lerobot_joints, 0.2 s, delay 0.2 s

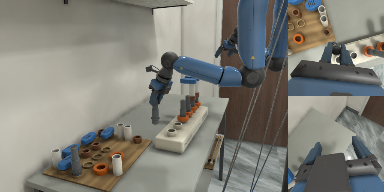R joints 24 -3 131 0 -83 0, 489 -398 370, 65 -29 -71, -40 -91 0, 94. L joints 30 -12 119 14 -84 147, 421 345 226, 45 -3 -89, -8 -100 -1, 25. Torso joints 824. Base. Camera -314 1080 542, 71 -65 -27, -68 -73 -5
{"right_j1.pos": 24.1, "right_j2.pos": -3.4, "right_j3.pos": 130.9, "right_j4.pos": 0.1, "right_j5.pos": -82.6, "right_j6.pos": -0.2, "right_grip.pos": 100, "left_j1.pos": 29.6, "left_j2.pos": -11.9, "left_j3.pos": 119.3, "left_j4.pos": 14.5, "left_j5.pos": -84.4, "left_j6.pos": 147.2, "left_grip.pos": 27, "t1.pos": 824.4, "forward.pos": 0.0, "left.pos": 0.0, "turn_left.pos": 0.0}

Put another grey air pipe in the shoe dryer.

{"right_j1.pos": 24.0, "right_j2.pos": -3.4, "right_j3.pos": 130.9, "right_j4.pos": 0.1, "right_j5.pos": -82.6, "right_j6.pos": -0.2, "right_grip.pos": 100, "left_j1.pos": 15.7, "left_j2.pos": -21.3, "left_j3.pos": 125.8, "left_j4.pos": 11.3, "left_j5.pos": -80.2, "left_j6.pos": 155.2, "left_grip.pos": 18, "t1.pos": 824.4, "forward.pos": 0.0, "left.pos": 0.1, "turn_left.pos": 0.0}
